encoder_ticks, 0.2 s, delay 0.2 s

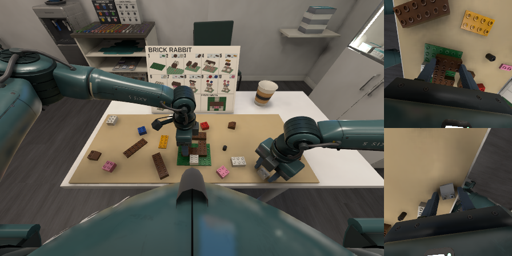R joints 101 65 -125 135 -105 70 129, 303 -248 762, -1 0 -100, -85 -52 1, 46. L joints 94 18 -108 102 -90 73 -7, 400 24 780, 0 0 -100, 100 -2 0, 57. Torso joints 290. Base. Head 0 49. Camera 107 0 1215, 66 0 -75, 0 -100 0
3197,2791,626,3581,859,2840,3518,46,3115,2250,815,3213,1022,2874,1971,57,290,0,0,2048,2049,2605

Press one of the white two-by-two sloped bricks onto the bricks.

3159,2797,661,3577,845,2850,3516,6,3111,2256,811,3217,1017,2868,1969,47,290,0,0,2048,2048,2605
